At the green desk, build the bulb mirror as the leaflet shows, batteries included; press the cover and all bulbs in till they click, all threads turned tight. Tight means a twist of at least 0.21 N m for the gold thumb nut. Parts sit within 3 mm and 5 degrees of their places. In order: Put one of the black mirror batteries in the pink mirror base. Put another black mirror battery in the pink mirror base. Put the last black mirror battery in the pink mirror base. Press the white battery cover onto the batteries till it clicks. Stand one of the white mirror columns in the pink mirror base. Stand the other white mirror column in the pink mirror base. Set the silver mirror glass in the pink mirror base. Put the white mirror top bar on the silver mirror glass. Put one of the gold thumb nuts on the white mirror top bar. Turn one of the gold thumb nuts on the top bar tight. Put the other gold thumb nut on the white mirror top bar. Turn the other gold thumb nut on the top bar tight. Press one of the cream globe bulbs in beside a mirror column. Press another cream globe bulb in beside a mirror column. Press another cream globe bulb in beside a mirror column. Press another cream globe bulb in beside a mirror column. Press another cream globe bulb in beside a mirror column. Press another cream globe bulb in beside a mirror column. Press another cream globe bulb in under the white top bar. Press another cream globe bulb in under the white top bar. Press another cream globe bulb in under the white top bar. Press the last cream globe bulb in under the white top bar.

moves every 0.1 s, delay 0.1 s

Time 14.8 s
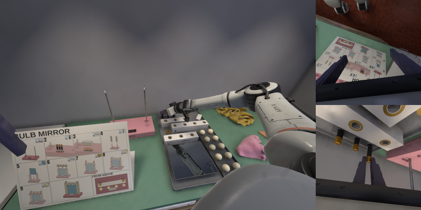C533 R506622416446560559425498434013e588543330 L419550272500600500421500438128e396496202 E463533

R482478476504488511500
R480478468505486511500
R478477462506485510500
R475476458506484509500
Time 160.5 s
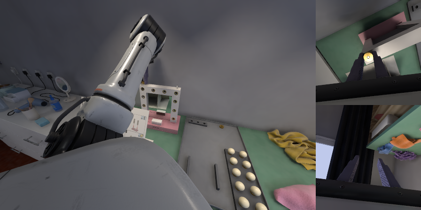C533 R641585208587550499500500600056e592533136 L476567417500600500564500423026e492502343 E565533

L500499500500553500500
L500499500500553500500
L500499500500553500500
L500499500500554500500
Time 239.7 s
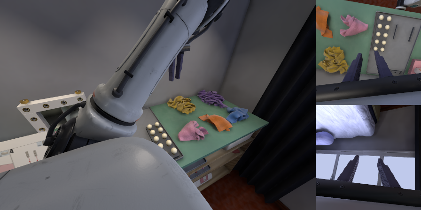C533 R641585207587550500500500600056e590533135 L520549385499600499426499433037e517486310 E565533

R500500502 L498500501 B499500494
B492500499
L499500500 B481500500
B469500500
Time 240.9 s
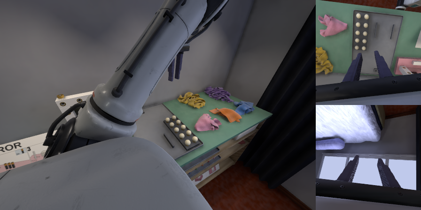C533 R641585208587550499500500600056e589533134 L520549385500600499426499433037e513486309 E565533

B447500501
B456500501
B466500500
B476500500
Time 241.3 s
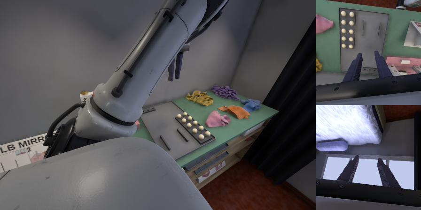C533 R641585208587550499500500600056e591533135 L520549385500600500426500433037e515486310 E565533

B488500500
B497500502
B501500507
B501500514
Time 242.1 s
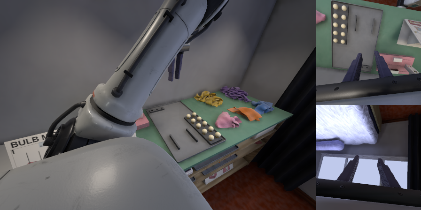C533 R641585208587550499500500600056e592533136 L520549385500600499426499433037e516486310 E565533

L499500500 B500500549
L499500500 B500500554
R500500501 B500500560
B500500565
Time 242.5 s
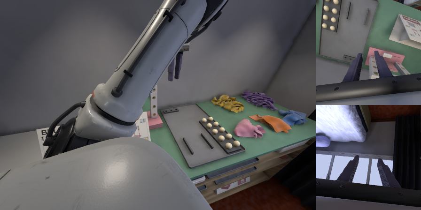C533 R641585208587550499501500600056e592533136 L519549385500600499426499433037e516486310 E565533

L499500500 B500500570
L499500500 B500500574
B500500577
R500500501 L499500500500499500500 B500500579
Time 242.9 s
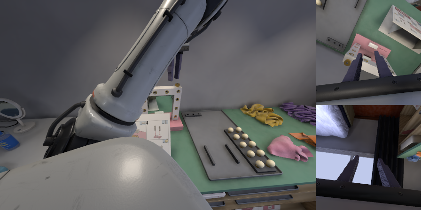C533 R641585208587550499501500600056e592533136 L519549385500600499426499433037e516486310 E565533

B500500581
B500500583
L500500500 B500500584
B500500583
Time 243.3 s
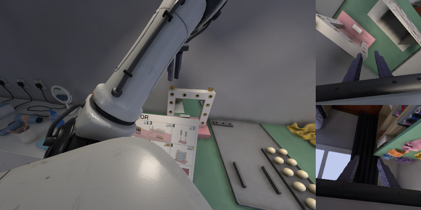C533 R641585208587550499501500600056e592533137 L519549385500600499426499432037e515486310 E565533

B500500582
B500500582
B500500580
B500500577
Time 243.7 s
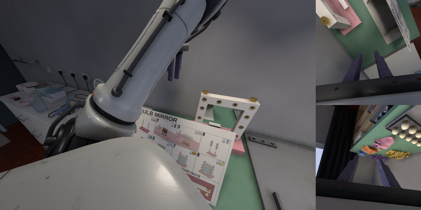C533 R641585208587550499501500600056e594533140 L519549385500600499426500432037e513486311 E565533

B500500574
B500500570
B500500565
R500500499 B500500561
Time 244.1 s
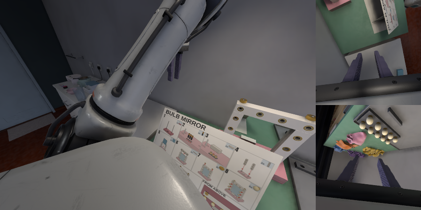C533 R641585208587550499501500600056e594533139 L519549385500600499426500432037e513486311 E565533

L501500500 B500500556
B500500550
B500500543
R500500499 B500500536
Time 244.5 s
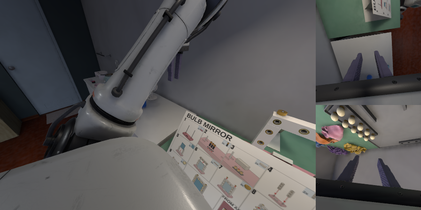C533 R641585208587550499501500600056e593533138 L519549385500600499426500432037e514486311 E565533

L501500499 B500500530
B500500523
B500500516
R500500499 L501500500500501500500 B500500508
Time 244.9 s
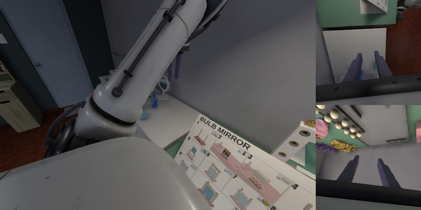C533 R641585208587550499501500600056e592533136 L520549385500600499426500432037e516486310 E565533

hold
hold
hold
hold
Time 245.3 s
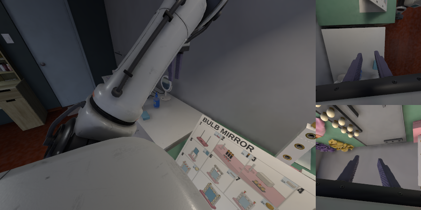C533 R641585208587550499500500600056e592533136 L520549385500600499426500433037e516486310 E565533

E498500
E487500
E464500
E435500
E405500
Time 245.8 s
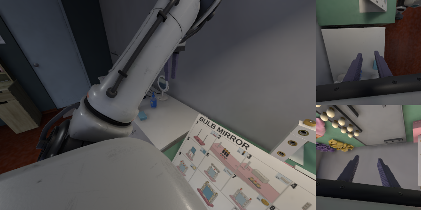C533 R642585220586550507492500600056e599533144 L506549386500600499432500427037e509486311 E560533

E379500
E358500
E344500
E338500
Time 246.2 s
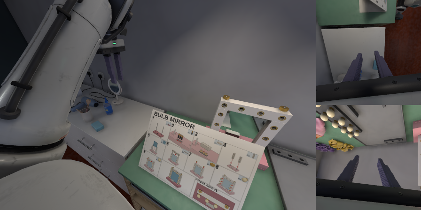C533 R627585291571550549443500582056e628533204 L426549367500600499478500403037e466486304 E530533

E339500
E349500
E366500
E390500
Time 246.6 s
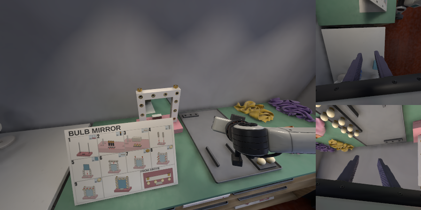C533 R558585357524550583404500527056e614533290 L355549287501600500545500411037e426486264 E491533

E420500
E452500
hold
hold
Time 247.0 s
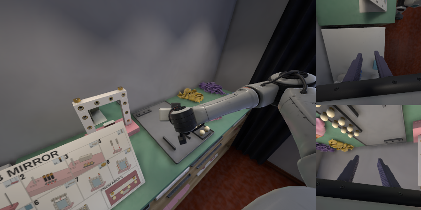C533 R512585368495550586400500493056e587533324 L344549235501600500572500431037e418486236 E471533

hold
hold
hold
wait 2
Le500495493
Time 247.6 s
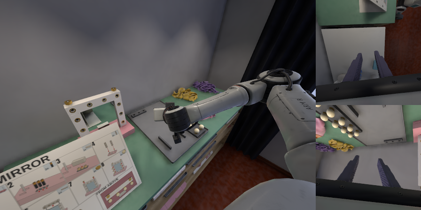C533 R510585369493550586400500492056e585533326 L344549232501600500573500432037e418486235 E470533

Le500490486
Le500488482
L500500500500500500463e499488481
L502500509500501501500e504492490
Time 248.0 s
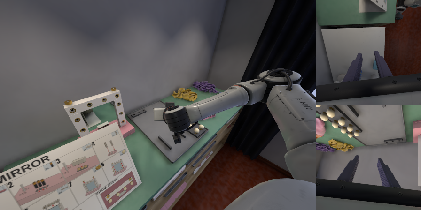C533 R510585369493550586400500492056e585533326 L344549232501600500573499432037e418482228 E470533

L505499522501501504500
L508499538503502503500
L509501550504503501500
L509503555505502498500
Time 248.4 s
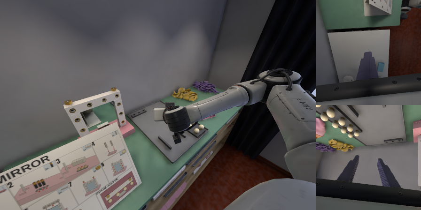C533 R510585369493550586400500492056e585533326 L347549250498600504571505430000e422482232 E470533

L509504557506501496500
L510505557507500495500
L510505556508499494500
L511505556508497493500
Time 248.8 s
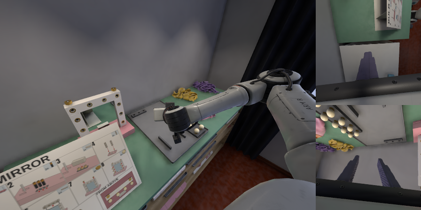C533 R510585369493550586400500492056e585533326 L351551275505599514572506431000e418488237 E470533

L512505557508496493500
L513505557508494494500
L514505557508493494500
L515505556508492494500
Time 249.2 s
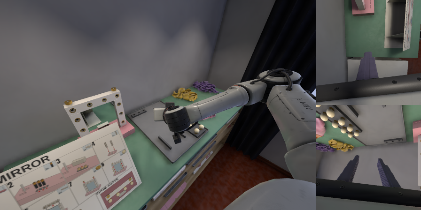C533 R510585369493550586400500492056e585533326 L356553297512596524577506437000e412498243 E470533

L515505556508490494500
L516505555508489495500
L518505555508488496500
L521504555508487497500
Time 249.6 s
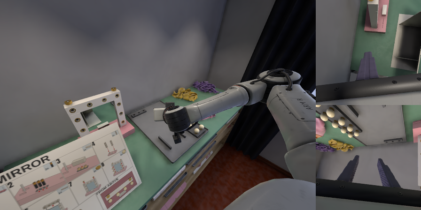C533 R510585369493550586400500492056e586533326 L364556324514592537588506453000e409509248 E470533

L522504554508486497500
L523504553508486497500
L525505552508485498500
L527505550508485498500
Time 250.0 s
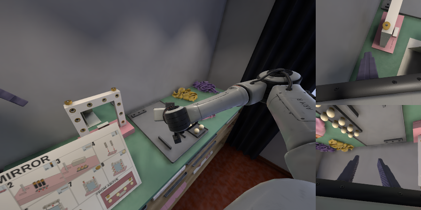C533 R510585369493550586400500492056e586533326 L375558347508586550596506474000e415514255 E470533

L530504548508485499500
L532505545507485499500
L535505542507486499500
L538506538507488498500
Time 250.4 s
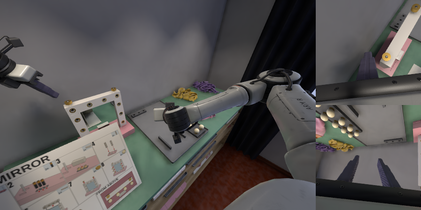C533 R510585369493550586400500492056e585533326 L390561366499581559600505495000e428515261 E470533

L538505532506491497500
L523503518504495498500e515500504
hold
L500499500
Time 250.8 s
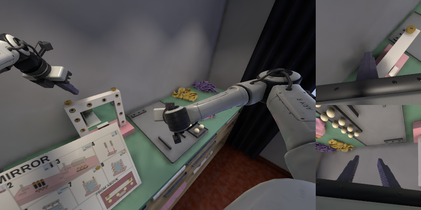C533 R510585369493550586400500492056e585533326 L398562372496578563600503502000e435515264 E470533

hold
hold
hold
hold
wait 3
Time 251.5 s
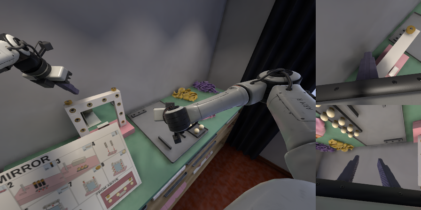C533 R510585369493550586400500492056e585533326 L398562372497578563600503502000e435515264 E470533

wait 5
L501491498500504501500
L502481497500508502500
L501476496502511500500
L501480497505513497500e481502497
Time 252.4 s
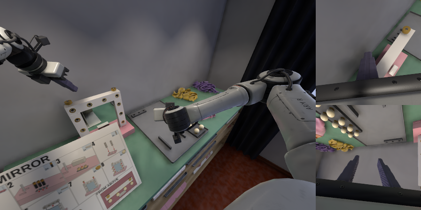C533 R510585369493550586400500492056e585533326 L398555371502577564600505491000e431514263 E470533

L504488501508514495500e488503497
L510500505509513494500e494503499
L515512508509512494500e499506501
L519520510509511496500e504510506
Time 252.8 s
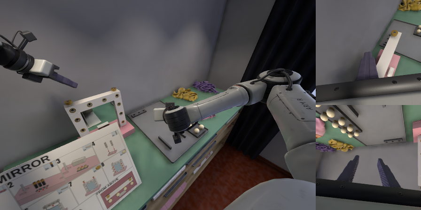C533 R510585369493550586400500492056e585533326 L402554373521568570596499472000e428516262 E470533

L517521510507510498500e505515505
L513518507505507499500e503514505
L507510503503504500500
hold
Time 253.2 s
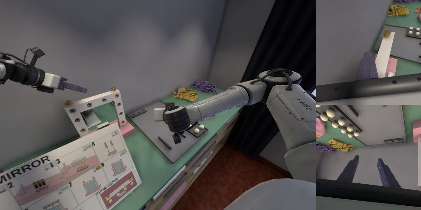C533 R510585369493550586400500492056e585533326 L408562376530562573592500462000e430521264 E470533

hold
hold
L501509501
L502516502499499499500
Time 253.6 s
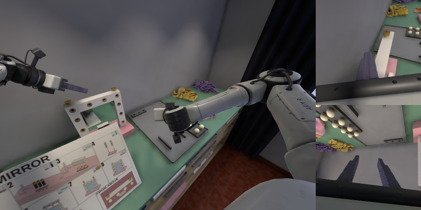C533 R510585369493550586400500492056e585533326 L408564376530562573592500462000e430521264 E470533

L502518501e506509504
L501514499e508507505
L500511498e508505503
L498509497
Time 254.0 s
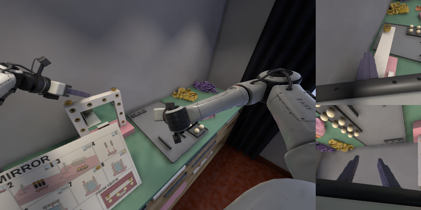C533 R510585369493550586400500492056e585533326 L408569376530562573593500463000e432525266 E470533

L499510497
L499513498
L499513498
hold
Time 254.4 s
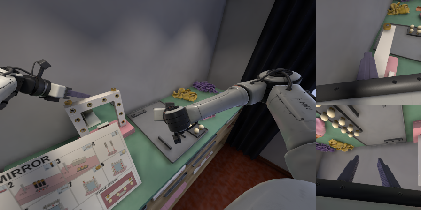C533 R509585369493550586400500492056e585533326 L408570376530561574593500463000e433525267 E470533

hold
hold
L499513498
L499515498
hold
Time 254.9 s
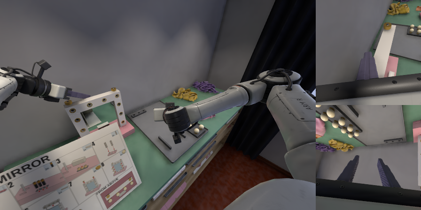C533 R509585369493550586400500492056e585533326 L408570376530561574593500463000e433525267 E470533

hold
L500514498
hold
R500502502500501500487
R502508509499503499500 L500513498
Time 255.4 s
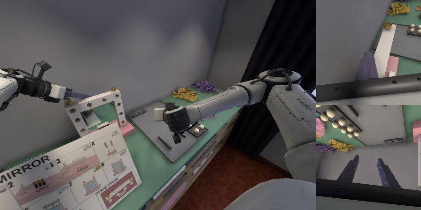C533 R510585369493550586400500492056e585533326 L408571376529561574593500463000e433525267 E470533

R505516518497507499500
R507524527495511499500
R509529533495513499500
R510532536495514499500
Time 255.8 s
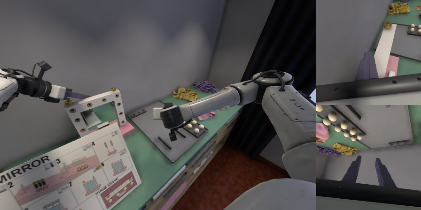C533 R512593378505554584400502505043e579536328 L408571376529561574593500463000e433525267 E470533

R511533536495514500500
R510533536496514501500
R510532536496514501500
R509532536497514501500
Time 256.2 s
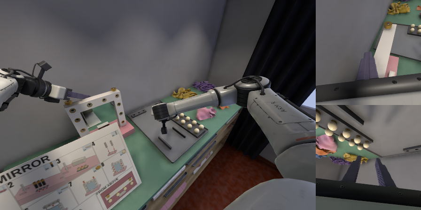C533 R517609395525560576404503529043e569542331 L408571376529561574593500463000e433525267 E470533

R509532535497514502500
R509532535498514503500
R508530533499513503500
R506524526499510502500
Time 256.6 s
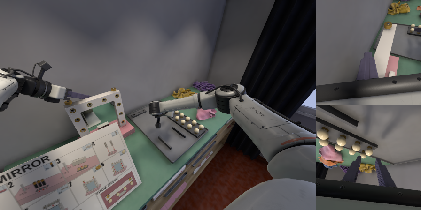C533 R521621409537563568411502546043e556550332 L408571376529561574593500463000e433525266 E470533

R504516518500507502500
R502508510
hold
R499501501500500500500
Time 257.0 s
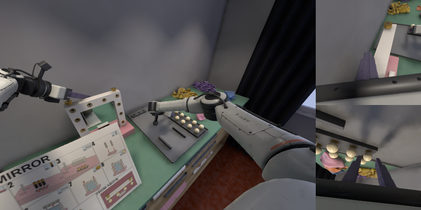C533 R523627415542564564416500554043e550554331 L408571376529561574593500463000e433525266 E470533

hold
hold
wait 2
R500501501
R500501502
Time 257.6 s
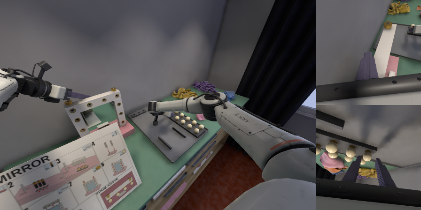C533 R522627415542564564416500554043e550554331 L408571376529561574593500463000e433525267 E470533

hold
hold
hold
R504506503
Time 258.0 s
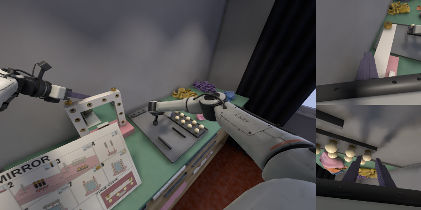C533 R523627416542564564416500554043e550554331 L408571376529561574593500463000e433525267 E470533

R508511506
R509512509
R507510510
R506510509
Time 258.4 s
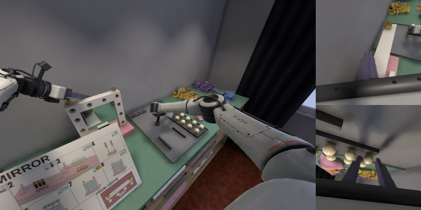C533 R526632419542564564416500555043e549557331 L408571376529561574593500463000e433525266 E470533

R505509508
R503506506
hold
hold
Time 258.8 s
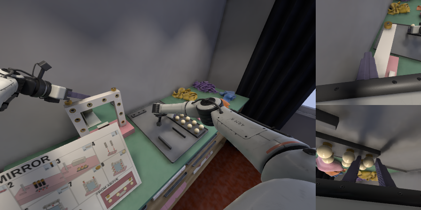C533 R527634421542564564416500554043e548559330 L408571376529561574593500463000e433525267 E470533

R499500500500500500460
R500500500500500500460
R500500500500500500460
R500500501
R499501501500500500490
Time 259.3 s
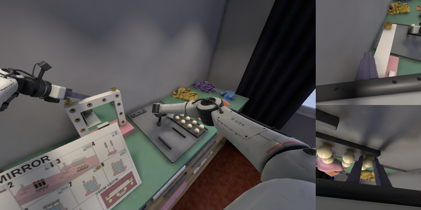C533 R528634421542564564416500554030e548559330 L408571376529561574593500463000e433525266 E470533

R499501500500500500490
R500501500500500500490
hold
hold
hold
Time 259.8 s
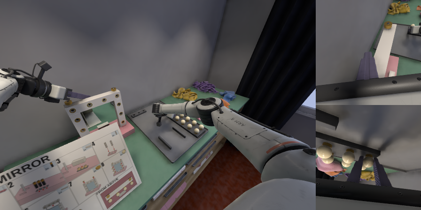C533 R527634421542564564416500554030e548559330 L408571376529561574593500463000e433525266 E470533

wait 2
R499489500500500501500
R497477498500501503500
R492472492500503509500
R487474486500504515500
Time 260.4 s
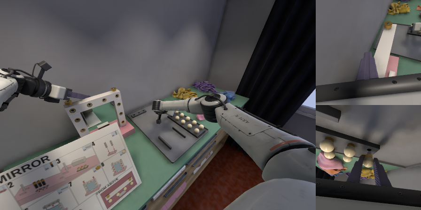C533 R525624418537568564418492556030e553553331 L408571376529561574593500463000e433525266 E470533

R484475485500504518500
R483476485500504518500
R481476485500504519500
R480477486500503519500
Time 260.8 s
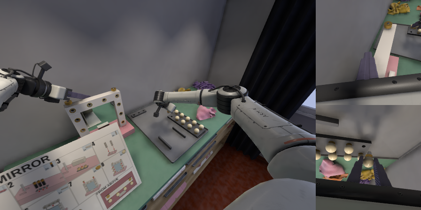C533 R519615412522575562425472560030e565547332 L408571376529561574593500463000e433525266 E470533

R478478487499502519500
R477479487499502519500
R475480487498502519500
R474482487497501519500
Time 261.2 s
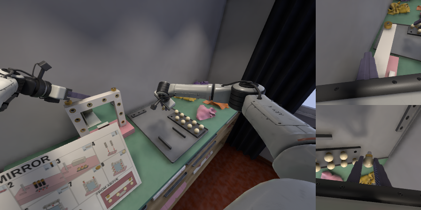C533 R509605406502579561438453563030e573544330 L408571376529561574593500463000e433525266 E470533

R472483487496500519500
R471484486496500519500
R469486486494499518500
R468488485493498518500
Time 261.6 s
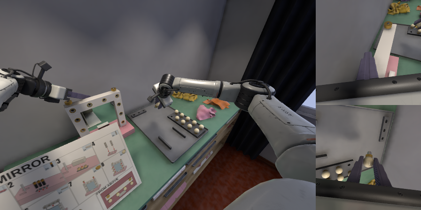C533 R496598400479581555453442567030e578544329 L408571376529561574593500463000e433525266 E470533

R467489485491498517500e501498500
R467491484489498516500
R466493483487498514500
R466496481486498513500
